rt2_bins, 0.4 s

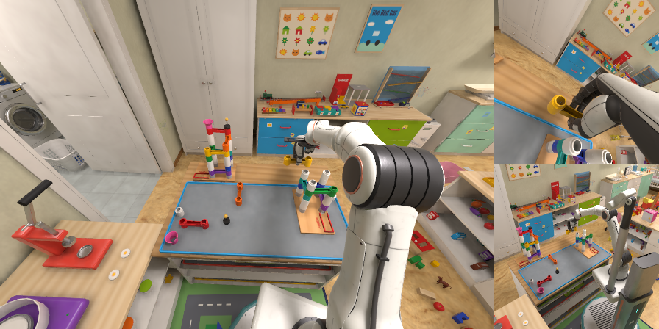R 769 149 1028, 0 -2 -100, 98 19 0, 18, tips 21 48 176, 34 86 178, 9 87 177, -14 61 79, -31 60 72. Base. Camera 21 184 1633, 70 24 -68, 32 -95 0

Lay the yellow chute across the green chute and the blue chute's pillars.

0 119 104 136 129 128 185 250 128 128 128 128 128 128 128 128 128 128 128 128 128 128 128 128 128 128
